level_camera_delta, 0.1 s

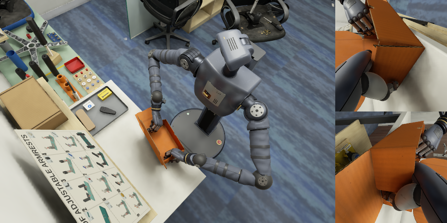R -15 1250 499, -54 70 -46, 66 1 -75, 0, tips 16 40 124, 22 52 126, 4 50 125, -12 48 122, -27 48 109. L 103 1248 303, -55 78 -30, 51 3 -86, 4, tips 16 -39 123, 21 -58 124, 4 -58 125, -13 -59 121, -27 -60 109. Base. Camera 2015, 7 89 45, 100 -7 0

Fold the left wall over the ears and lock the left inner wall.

R500500500500500500500t501536480i496470482m501491495r501497499l501499499 L501511501498500503496t501484494i499506498m500509496r500504499l500499500 B500500500
